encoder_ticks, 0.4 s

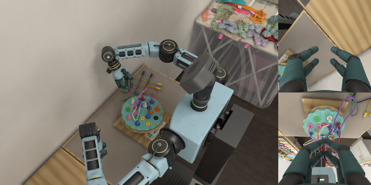R joints 97 6 -97 52 -59 112 -44, 464 -46 280, -53 -4 -85, 7 -100 0, 0, tips 18 -4 132, 19 6 133, -19 5 132, -19 -7 132. L joints 76 88 -73 128 -89 92 87, 363 338 230, 0 0 -100, 68 73 0, 30, tips 18 23 131, 19 -23 131, -19 -23 131, -19 23 131. Torso joints 752. Base. Camera -99 628 1360, 36 -50 -79, -81 -59 0
3149,2117,943,2642,1380,3326,1546,0,18,-4,132,19,6,133,-19,5,132,-19,-7,132,2908,3048,1216,3502,1035,3098,3037,30,18,23,131,19,-23,131,-19,-23,131,-19,23,131,752,0,0,2048

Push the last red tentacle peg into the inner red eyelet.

3099,1970,896,2523,1282,3330,1303,0,18,19,118,19,-30,107,-19,-29,109,-19,25,110,2908,3047,1217,3503,1035,3098,3038,30,18,23,131,19,-23,131,-19,-23,131,-19,23,131,752,0,0,2048
